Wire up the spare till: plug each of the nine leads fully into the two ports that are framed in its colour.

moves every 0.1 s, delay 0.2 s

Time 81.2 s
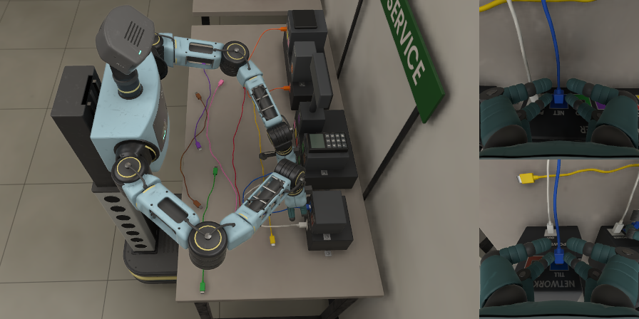C558 R547785383524597500498500600018t519483609i519517609m481513629r481486630e481723328 L547808432527596498498502600017t519517609i519484609m481480628r481519627e495734496

hold
Lm500501502r500499502
hold
hold
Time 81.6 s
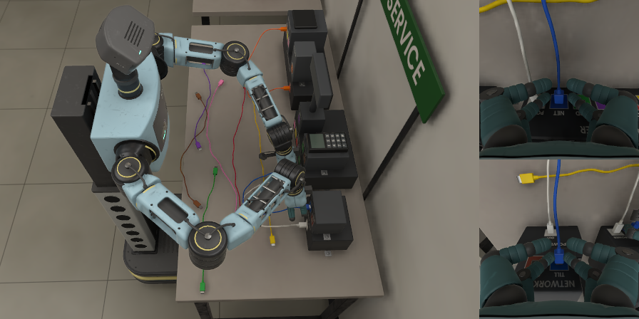C558 R547785383524597500498500600018t519483609i519517609m481513629r481486630e481723328 L547808431527596499498502600017t519517609i519484609m481479631r481521630e495734496

Rm500508499r500492499
Rm500506498r500493498
Rm500506498
Rm500508500r500493500
Rm500504502r500497502
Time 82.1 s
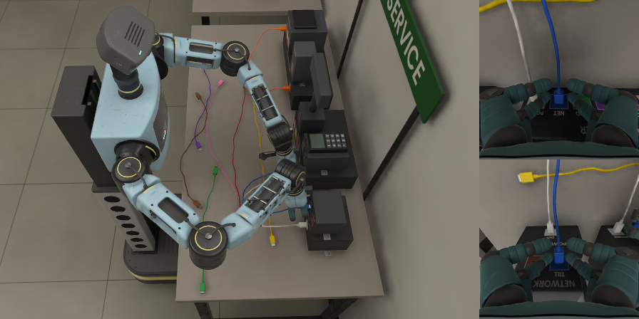C558 R548785383524597500498500600018t519483609i519517609m481518628r481482628e481723329 L547808431527596499498502600017t519517609i519484609m481478631r481521631e495734496

Rm500501503r500499503
hold
Rm500499502
hold
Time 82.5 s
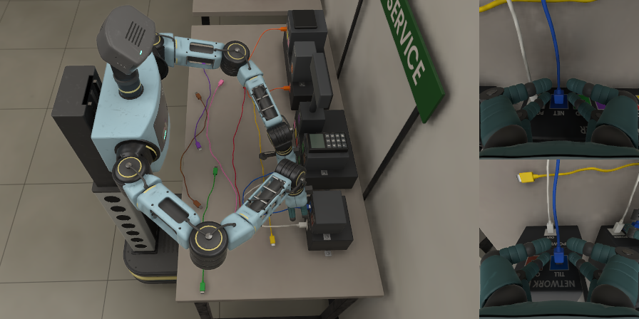C558 R548785383524597500498500600018t519483609i519517609m481522630r481478630e481723328 L547808432527596499498502600017t519517609i519484609m481478631r481521631e495734496

hold
R493500501
R488501500500499499500
R484502500500499498500
R485502500500499498500
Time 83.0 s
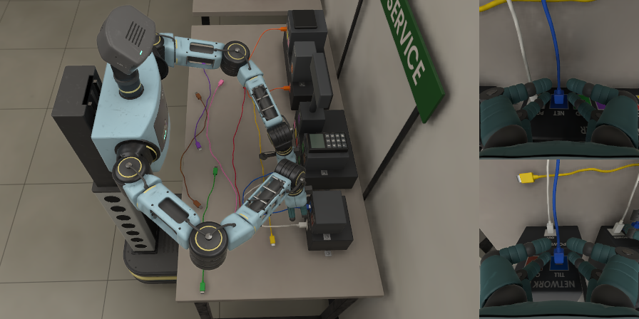C558 R546785383524597500498500600018t519483609i519517609m481522631r481479631e480723328 L547808431527596498498502600017t519517609i519484609m481478631r481521631e495734496

R489501501
hold
hold
hold
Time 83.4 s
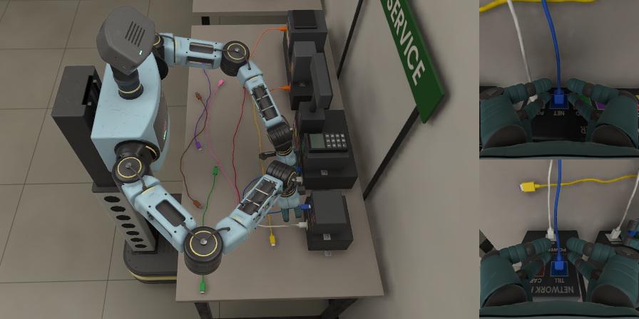C558 R543786382526597501497500600018t519483609i519517609m481522631r481479631e478723325 L547808431527596499498502600017t519517609i519484609m481478631r481521631e495734496

Rm500492500r500508500
Rr500508501
Rm500492500r500508500
Rm500494500r500506500
hold
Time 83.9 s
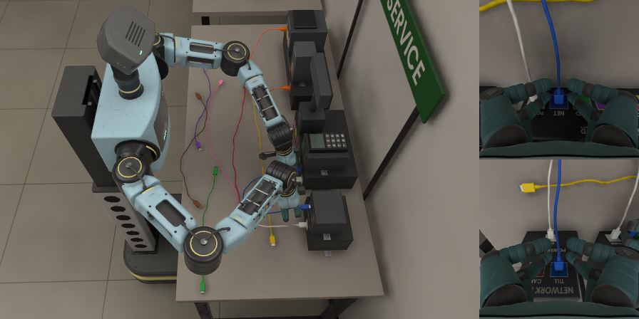C558 R543786383525597501497500600018t519483609i519517609m481516631r481484631e478723325 L547808431527596499498502600017t519517609i519484609m481478631r481521631e495734496

hold
hold
hold
hold
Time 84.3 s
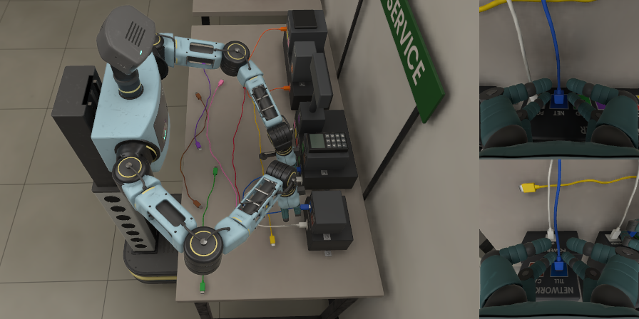C558 R543786383525597501497500600018t519483609i519517609m481511631r481489631e478723325 L547808431527596499498502600017t519517609i519484609m481478631r481521631e495734496

R500498501
R502497501
R505498501
R508499501
R509499501r500501500
R511500501m500499500r500502499
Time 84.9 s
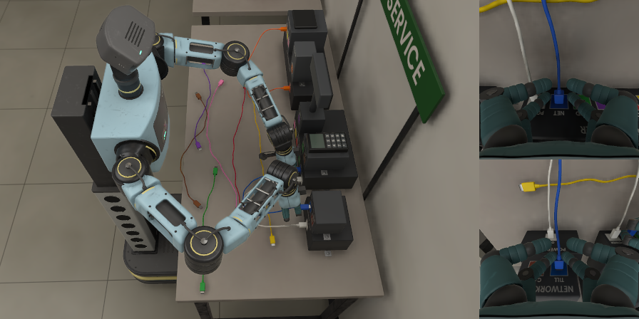C558 R543785382525597500497500600018t519483609i519517609m481511631r481488631e479723326 L547808431527596499498502600017t519517609i519484609m481478631r481521631e495734496

R512500501m500498500r500503499
R512501501r500504499
Rm500496499r500506498
hold
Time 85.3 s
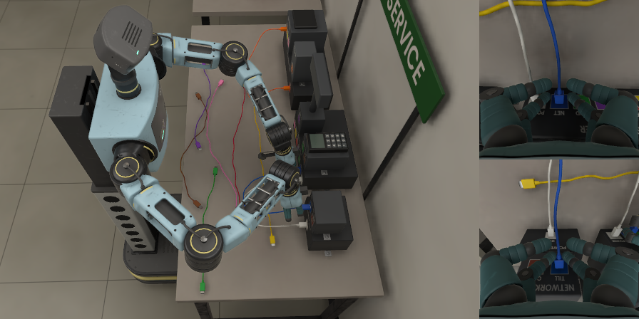C558 R545785383525597500497500600018t519483609i519517609m481513632r481487631e480723327 L547808431527596498498502600017t519517609i519484609m481478631r481521631e494734496

hold
hold
R502500501
R499500501
R498500501
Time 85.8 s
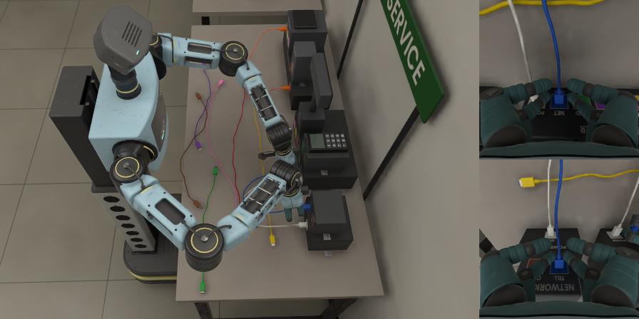C558 R545785383525597500497500600018t519483609i519517609m481513632r481487631e480723327 L547807431527596499498502600017t519517609i519484609m481478631r481521631e495734496

Rm500498499r500502500
R499499501m500497498r500503499
Rm500496498r500505499
Rm500494498r500507499
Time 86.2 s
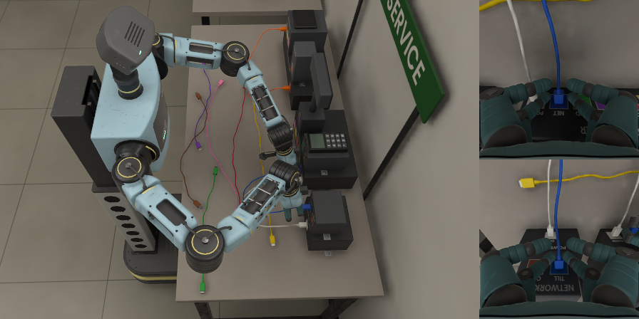C558 R545785383525597501497500600018t519483609i519517609m481512631r481487632e479723326 L547808432527596499498502600017t519517609i519484609m481478631r481521631e495734496

Rm500506499r500496500
Rr500493499
hold
Rm500509500r500494498
Rm500505501r500495500
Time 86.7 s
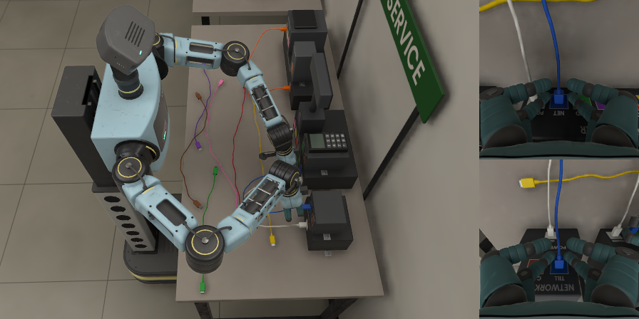C558 R545785383525597501497500600018t519483609i519517609m481517630r481483631e479723326 L547808432527596499498502600017t519517609i519484609m481478631r481521631e495734496

Rm500503501
Rr500499501
hold
hold
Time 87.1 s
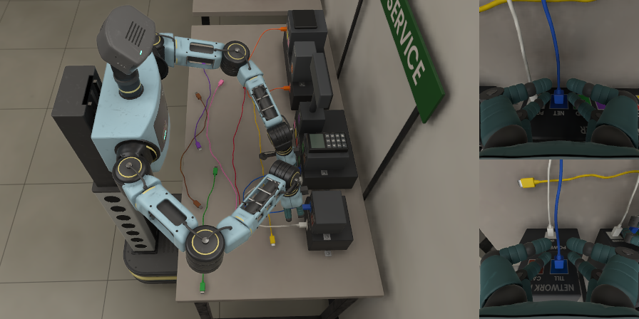C558 R545785382525597501497500600018t519483609i519517609m481522631r481479631e479723326 L547808431527596499498502600017t519517609i519484609m481478631r481521631e495734496

hold
R494491501 L494491501
R490483500 L489482502500499500500
R486474497500503499500 L484472507500494500500
R486472492500507499500 L482468514500488500500
R489477481500514500500e489488491 L481472526500480500500
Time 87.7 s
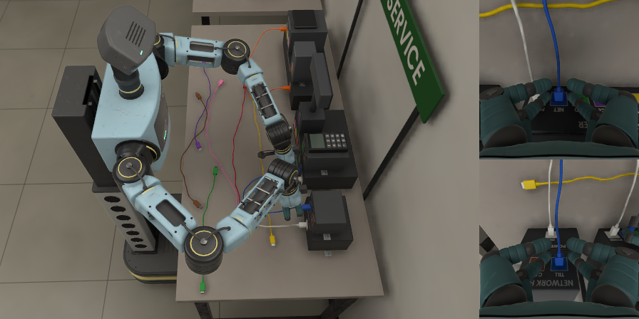C558 R543781382526597500498500600018t519483609i519517609m481522631r481479631e477722325 L545803432527596499496502600017t519517609i519484609m481478631r481521631e495732499

R493486469500521501500 L482479537500472500500
R496494456500528501500 L483486547501466501500e495490529
R496497448500533500500 L483490552501462501500e492492533
R495498442500536500500 L483492555501461501500e490493534
